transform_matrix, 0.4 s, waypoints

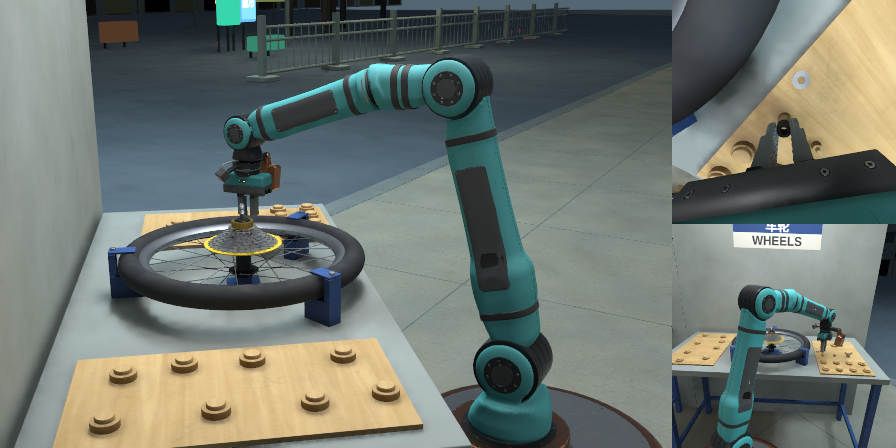R 526 -505 50, 0 0 -100, 75 -66 0, 18. Camera 884 1357 601, -29 -92 -28, -95 30 0
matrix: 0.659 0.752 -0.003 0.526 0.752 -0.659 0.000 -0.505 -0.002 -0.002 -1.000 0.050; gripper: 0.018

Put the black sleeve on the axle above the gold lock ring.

matrix: 0.658 0.753 -0.003 0.556 0.753 -0.658 0.000 -0.377 -0.002 -0.003 -1.000 0.153; gripper: 0.009
